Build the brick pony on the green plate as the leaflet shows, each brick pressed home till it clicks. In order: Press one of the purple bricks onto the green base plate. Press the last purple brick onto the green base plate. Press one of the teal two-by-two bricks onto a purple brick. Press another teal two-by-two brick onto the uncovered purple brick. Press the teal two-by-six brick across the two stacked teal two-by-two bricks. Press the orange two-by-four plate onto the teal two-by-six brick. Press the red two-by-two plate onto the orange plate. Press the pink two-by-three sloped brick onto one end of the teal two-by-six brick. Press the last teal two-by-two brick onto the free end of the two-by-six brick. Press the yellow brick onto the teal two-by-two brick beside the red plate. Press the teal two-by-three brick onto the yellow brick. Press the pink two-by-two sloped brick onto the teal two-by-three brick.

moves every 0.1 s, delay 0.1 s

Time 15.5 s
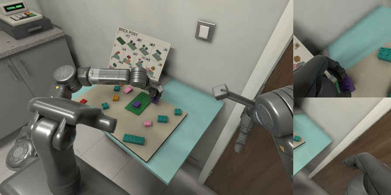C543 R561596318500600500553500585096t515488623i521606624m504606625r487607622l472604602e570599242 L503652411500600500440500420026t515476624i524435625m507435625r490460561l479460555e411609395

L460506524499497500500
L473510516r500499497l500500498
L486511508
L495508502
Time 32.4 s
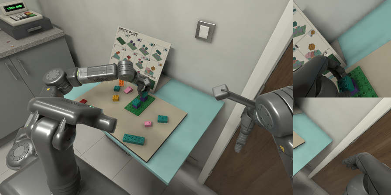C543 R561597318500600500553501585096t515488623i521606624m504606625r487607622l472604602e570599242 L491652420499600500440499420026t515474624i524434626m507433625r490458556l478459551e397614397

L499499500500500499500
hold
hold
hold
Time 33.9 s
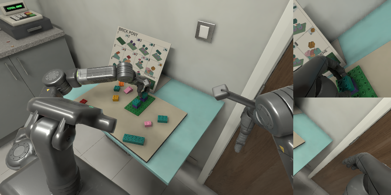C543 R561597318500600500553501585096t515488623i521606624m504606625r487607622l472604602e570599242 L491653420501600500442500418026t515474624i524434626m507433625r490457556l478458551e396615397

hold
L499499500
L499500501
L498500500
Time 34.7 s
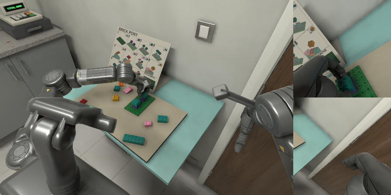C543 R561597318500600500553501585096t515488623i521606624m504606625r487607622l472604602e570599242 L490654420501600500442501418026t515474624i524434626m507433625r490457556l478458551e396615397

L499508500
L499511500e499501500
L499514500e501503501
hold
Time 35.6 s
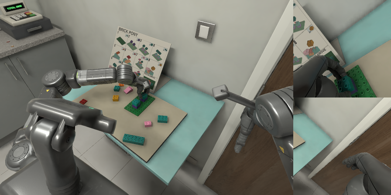C543 R561597318500600500553500585096t515488623i521606624m504606625r487607622l472604602e570599242 L491655420502600500442502418026t515475624i524434625m507434624r490457556l478458551e396616397

L499499499t500501500i500499500m500499500
L498497499t500501500i500498500m500498500
L498487497t500501499i500497500m500497500
L497476492500499500500t500502500i500497500m500497500
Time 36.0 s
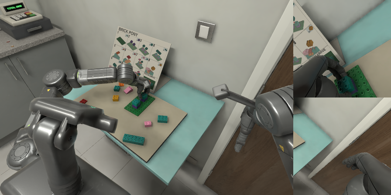C543 R561597318500600499553501585096t515488623i521606624m504606625r487607622l472604602e570599242 L491655420501600500442500418030t515478625i524432625m506432624r490457556l478458551e396615397

L496472475500496500500t500506500i500492500m500493501r500500503l501501503
L493475457500493500500r500501503l500501503e500482496
L492481445500492500500t500503500r500502507l501502506e502479495
L491486441500491501500m500498500r500501504l500501504
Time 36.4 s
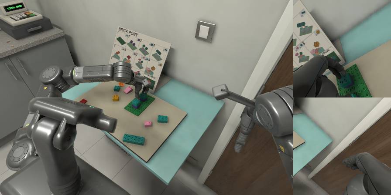C543 R561596318500600500553500585096t515488623i521606624m504606625r487607622l472604602e570599242 L488645409502600500448501415043t515483624i524425625m506425625r490458558l478459553e396610396

L491493440500491501500l500500503
L491496440500491501500r500500502l500500502
L491499440499491501500
L490500440499490501500r500500502e524474491
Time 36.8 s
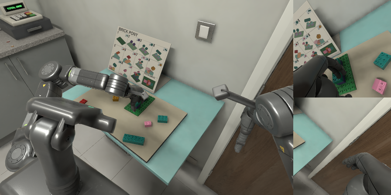C543 R561597318500600500553501585096t515488623i521606624m504606625r487607622l472604602e570599242 L483642385501600501459501409044t515483624i524424625m507424625r490459563l478460558e399603395

L491502440499490500500r500500502l501500501e524459484
L491506442500491501500e526451477
L491510449499492501500e527458476
L492513459499493501500r500501501l500501501e527475483
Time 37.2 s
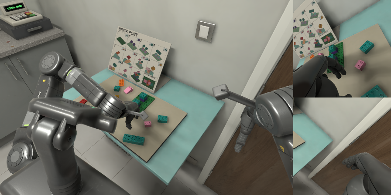C543 R561596318500600500553501585096t515488623i521606624m504606625r487607622l472604602e570599242 L479644362500600501471501404044t515483624i524424625m507424625r490459565l478460559e409589388

L495513475e520491492
L497512488499498500500
L498507496l501500500
hold
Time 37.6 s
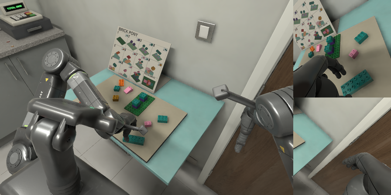C543 R561597318500600499553501585096t515488623i521606624m504606625r487607622l472604602e570599242 L477649353500600500476500403044t515483624i524424625m507424625r490460566l478461560e417583383

hold
L499499499
hold
L501501501t500503500i500497500m500497500
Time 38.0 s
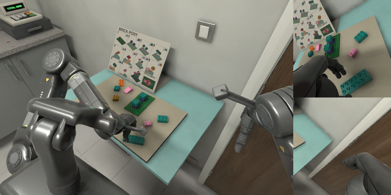C543 R561597318500600500553500585096t515488623i521606624m504606625r487607622l472604602e570599242 L477650353500600500476500403044t515483624i524424625m507424625r490460566l479461560e417583383

L503503502
L504506503500499500500
L504508503
L504509503500499500500
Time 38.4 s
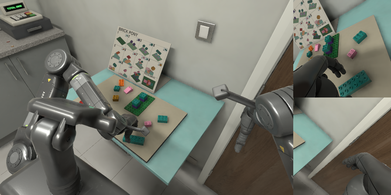C543 R561597318500600500553501585096t515488623i521606624m504606625r487607622l472604602e570599242 L478652354500600500477500403049t514485624i524421625m507421625r490460566l479461560e418584383

L503510502
L501509501
L499507500
hold
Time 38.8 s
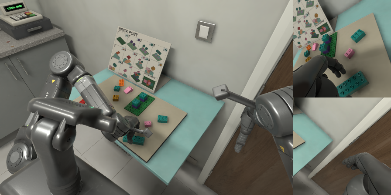C543 R561597318500600500553501585096t515488623i521606624m504606625r487607622l472604602e570599242 L480656354500600500477500403049t514485624i524421625m507421625r490460566l479461560e421587384

L499501500
hold
hold
hold
L499506500t501494500i500505500m500505500
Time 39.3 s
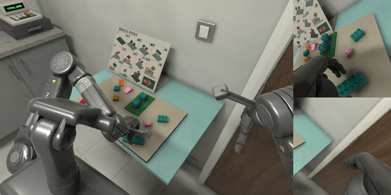C543 R561597318500600500553501585096t515488623i521606624m504606625r487607622l472604602e570599242 L480656354500600500477500403049t514485624i524421625m507421625r490460566l479461560e421587384

L500512500
L500512500i500505500m500505500
L499508500t500496500i500505500m500505500
Lt500496500i500505500m500505500
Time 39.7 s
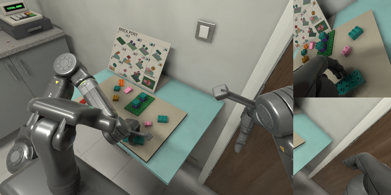C543 R561597318500600500553501585096t515488623i521606624m504606625r487607622l472604602e570599242 L480661355500600500477500403039t515480624i524426625m507426625r490460566l479461560e423589385

Lt500496500i500505500m500505500
Lt500496500i500506500m500505500
Lt500496500i500506500m500505500
Lt500501500i500501500m500502500
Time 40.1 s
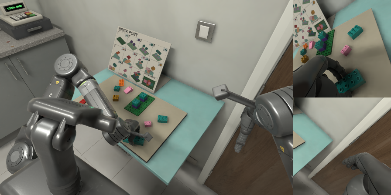C543 R561597318500600500553501585096t515488623i521606624m504606625r487607622l472604602e570599242 L480661355500600500477500403029t515477625i524432626m507432625r490460566l479461560e423590385

L499498500t501490498i499504499m500504499r500500499l500500499
L499490501500501500500t502479494i498509497m499508497r500500497l500500497
L499481504500504500500t503471491i498513496m499512495l501500497
L499477510500510500500t502473491r500500497
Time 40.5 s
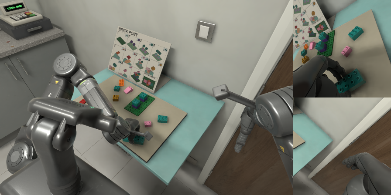C543 R561597318500600500553501585096t515488623i521606624m504606625r487607622l472604602e570599242 L480659355500600500476500403026t515475624i524433626m506433625r490460564l479461558e423589385

L499479516500516500500t502473491i498515496m500513495r500500497l501499497
L499483520500519499500e463504506
L499487520500520499500r500500497l500500498
L499489520501520500500r500499497l500500498
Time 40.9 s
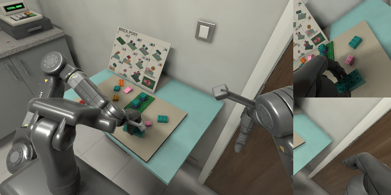C543 R561597318500600500553501585096t515488623i521606624m504606625r487607622l472604602e570599242 L481651362500600500456500410026t515474624i523433626m507433625r490460561l479460555e411589388

L500491520500520500500
L500492520500520500500
L499493520500520499500r500499498l500499498
L499493520500520499500
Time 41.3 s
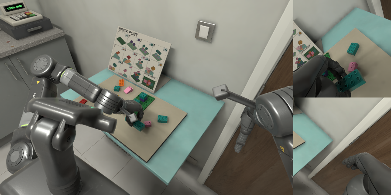C543 R561597318500600500553501585096t515488623i521606624m504606625r487607622l472604602e570599242 L482648370499600500433499426026t515474624i523434626m507433625r490459558l479460553e397594391

L499494520500520500500
L499495520500520500500r500499499l500499499e479512500
L499495520500520500500
L499495520501520499500
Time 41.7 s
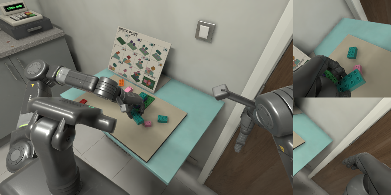C543 R561596318500600500553500585096t515488623i521606624m504606625r487607622l472604602e570599242 L482646378499600500415499447026t515474624i523434626m507433625r490458556l478459551e388600392

L500496520501520499500
L500496520500519500500
L500496520500519500500
L499496520500520499500
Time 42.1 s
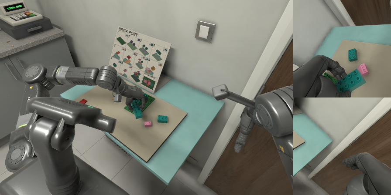C543 R561597318500600500553501585096t515488623i521606624m504606625r487607622l472604602e570599242 L483645386499600500404499472026t515474624i523434626m507433625r490458556l478458551e383605393

L499497520500520499500
L499497520501520500500
L500498520501520500500
L500498520500520500500e510506504
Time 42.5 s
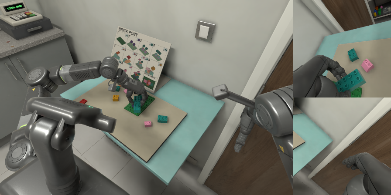C543 R561597318500600500553501585096t515488623i521606624m504606625r487607622l472604602e570599242 L484644395500600500400500500026t515474624i523434626m507433625r490458556l478458551e383610394

L500498520500520500500
L500498520501520500500
L500499520501520500500
L499500520500520500500
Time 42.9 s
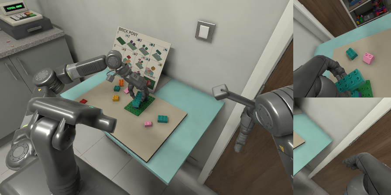C543 R561597318500600500553501585096t515488623i521606624m504606625r487607622l472604602e570599242 L485644403500600500404500527026t515474624i523434626m507433625r490458556l478458551e388613396

L499500520500520500500
L500502518500519499500
L500503515500517499500
L499507510501512500500
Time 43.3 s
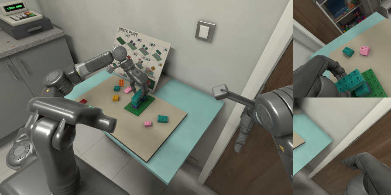C543 R561597318500600500553501585096t515488623i521606624m504606625r487607622l472604602e570599242 L485644411500600499415501552026t515474624i523434626m507433625r490458556l478458551e397616397

L499508506501506500500
L499506502
L499502500
hold
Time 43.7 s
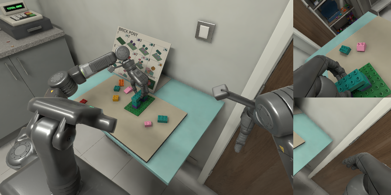C543 R561597318500600500553501585096t515488623i521606624m504606625r487607622l472604602e570599242 L485647413500600500419501559026t515474624i523434626m507433625r490458556l478458551e401618398

hold
L499502499499500500500
L499504499
L499504499499500499500
L499502499
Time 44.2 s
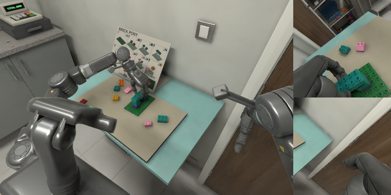C543 R561597318500600500553501585096t515488623i521606624m504606625r487607622l472604602e570599242 L485648413500600499419501559026t515474624i523434626m507433625r490458556l478458551e401619398

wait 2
L499500499
L500500500
L499500500
L498500500
L498501500e500497500
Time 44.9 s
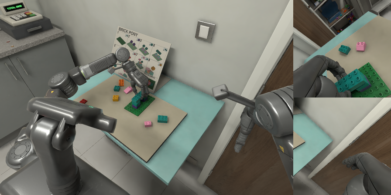C543 R561596318500600500553500585096t515488623i521606624m504606625r487607622l472604602e570599242 L486649413501600499419502559026t515474624i523434626m507433625r490458556l478458551e401619398

L499502500
L499505499
L499509499
L499512500
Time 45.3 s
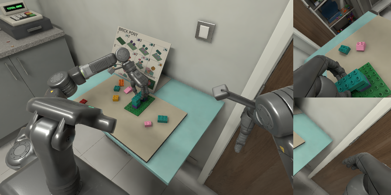C543 R561596318500600500553500585096t515488623i521606624m504606625r487607622l472604602e570599242 L486649413501600499419502559026t515474624i523434626m507433625r490458556l478458551e400619398

L499515500
hold
hold
L498511500
